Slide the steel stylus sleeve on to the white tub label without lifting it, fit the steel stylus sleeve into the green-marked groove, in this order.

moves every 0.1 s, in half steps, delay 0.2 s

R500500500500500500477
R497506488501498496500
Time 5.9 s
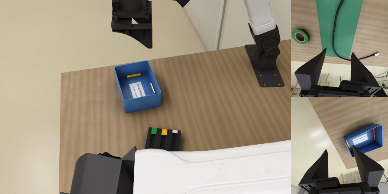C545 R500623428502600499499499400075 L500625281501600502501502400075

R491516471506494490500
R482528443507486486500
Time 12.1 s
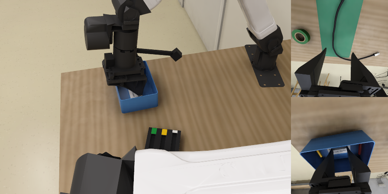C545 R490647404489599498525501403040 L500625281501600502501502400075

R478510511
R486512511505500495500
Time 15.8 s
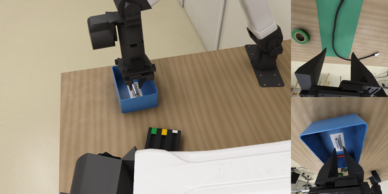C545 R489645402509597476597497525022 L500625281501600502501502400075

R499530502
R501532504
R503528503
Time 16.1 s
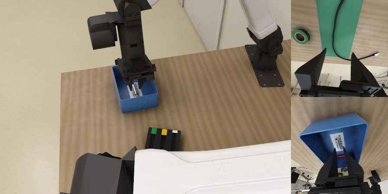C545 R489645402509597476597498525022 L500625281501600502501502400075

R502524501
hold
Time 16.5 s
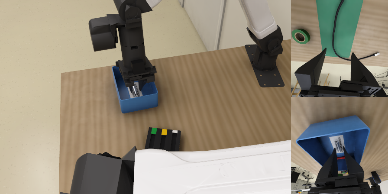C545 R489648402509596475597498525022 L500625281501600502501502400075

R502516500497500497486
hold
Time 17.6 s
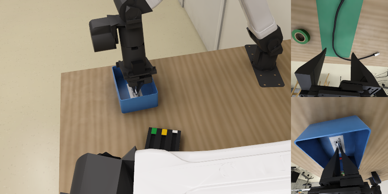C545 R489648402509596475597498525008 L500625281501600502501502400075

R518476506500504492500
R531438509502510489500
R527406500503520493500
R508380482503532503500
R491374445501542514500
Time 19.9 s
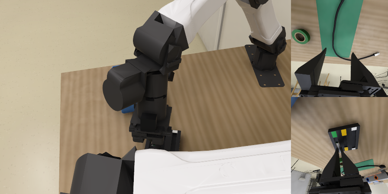C545 R500641356497597476599499483008 L500625281501600502501502400075

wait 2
R496528501500502498500
R489530498498500499500
R488534501496500499500
R488536503
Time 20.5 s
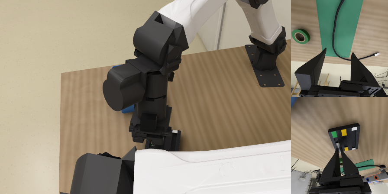C545 R500641356497597476599499483008 L500625281501600502501502400075

R491540504497500497500
R494538508
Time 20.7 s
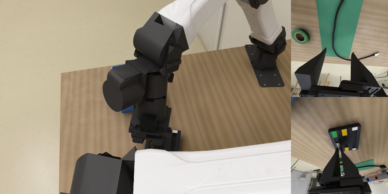C545 R499642355496597475599500483008 L500625281501600502501502400075

R497536507
R499536506501498496500
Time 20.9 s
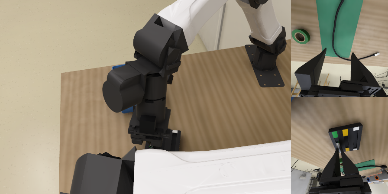C545 R499643356496597475598499483008 L500625281501600502501502400075

R503534505
hold
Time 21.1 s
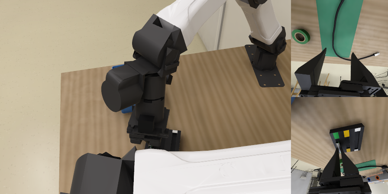C545 R499644356496596474598499482008 L500625281501600502501502400075

hold
hold
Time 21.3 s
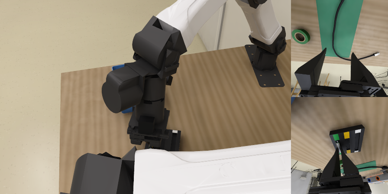C545 R499644356496597474598499482008 L500625281501600502501502400075

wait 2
R501520504
R501512504501498496510
R503510505503498493500
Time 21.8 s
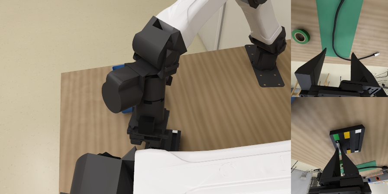C545 R499644356496597474598499482008 L500625281501600502501502400075

R506506507504498491500
R511494510
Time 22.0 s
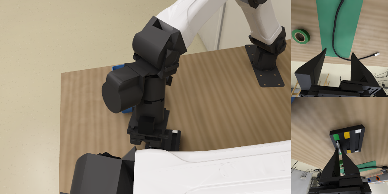C545 R499644356496597474598499482018 L500625281501600502501502400075

R511478510506498490500
R508456506
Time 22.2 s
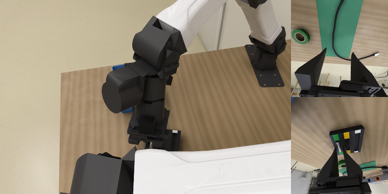C545 R499644357497597475598498482018 L500625281501600502501502400075

R503434503503498493500
R498424500499498496500
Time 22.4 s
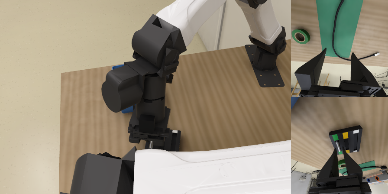C545 R500642357498597476598498482018 L500625281501600502501502400075

R498428500500498498500
R503446503501498496500
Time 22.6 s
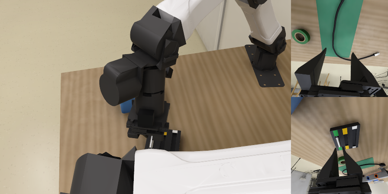C545 R498635356497597475598499482018 L500625281501600502501502400075

R508466506
R508484508503498493500
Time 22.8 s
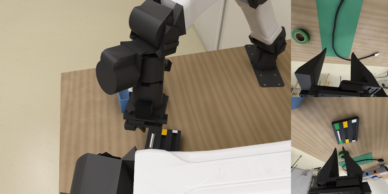C545 R498630355495596473598500482018 L500625281501600502501502400075

hold
hold
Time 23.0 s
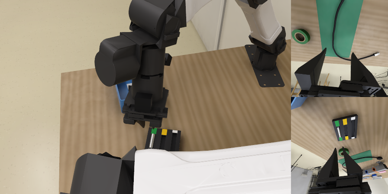C545 R498627356495596473598500482018 L500625281501600502501502400075

hold
hold
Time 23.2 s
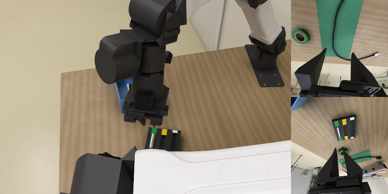C545 R498627356496596474598499482018 L500625281501600502501502400075

hold
hold
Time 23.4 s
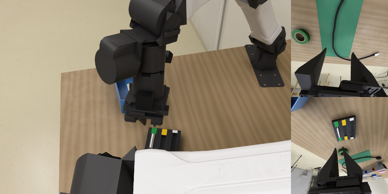C545 R498627356496596474598499482018 L500625281501600502501502400075

hold
hold
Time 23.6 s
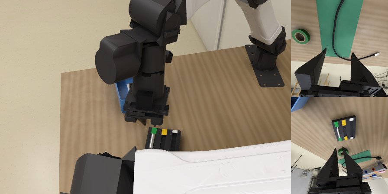C545 R499627356496597474598499482018 L500625281501600502501502400075

hold
hold
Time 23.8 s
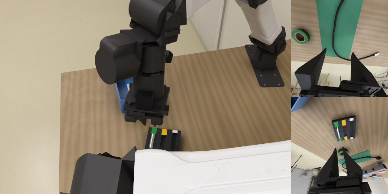C545 R499627356496597474598499482018 L500625281501600502501502400075

hold
hold
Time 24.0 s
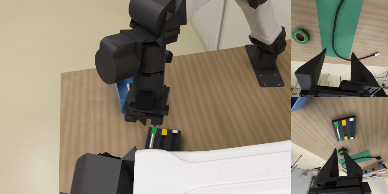C545 R499627356496597474598499482018 L500625281501600502501502400075

done
